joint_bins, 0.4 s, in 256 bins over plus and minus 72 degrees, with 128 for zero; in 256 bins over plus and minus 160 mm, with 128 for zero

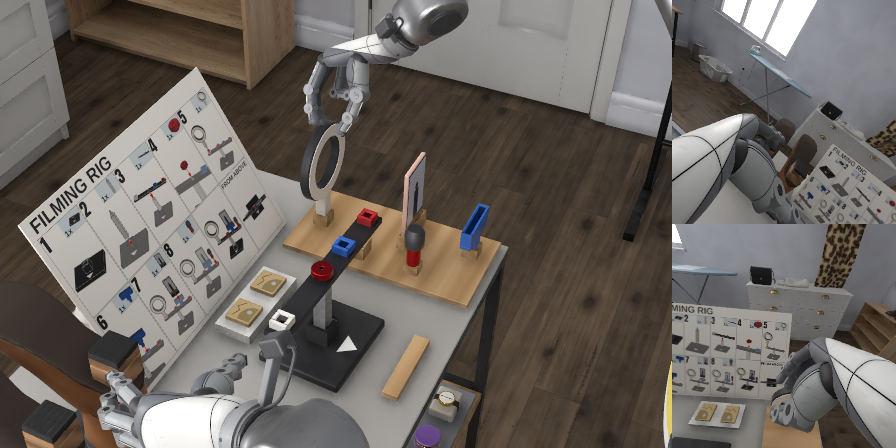R joints 125 72 -119 98 -82 43 -99, 666 -217 253, 11 44 -89, 92 -37 -7, 30, tips 15 28 134, 25 74 135, 7 74 135, -11 44 71. L joints 23 84 5 103 -90 51 -97, 617 348 330, 45 -78 -43, -83 -54 12, 104, tips 9 10 133, 25 -112 135, 6 -113 135, -11 -113 131. Torso joints 526. Base. Camera 249 893 1072, 26 -71 -65, -94 -34 0

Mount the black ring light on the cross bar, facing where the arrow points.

104 143 144 117 158 116 70 74 128 128 128 128 128 128 128 128 128 128 128 128 128 128 128 128 128 128 128 255 128 128 128 128 128 128 128 128 128 128 128 128 128 128 128 128
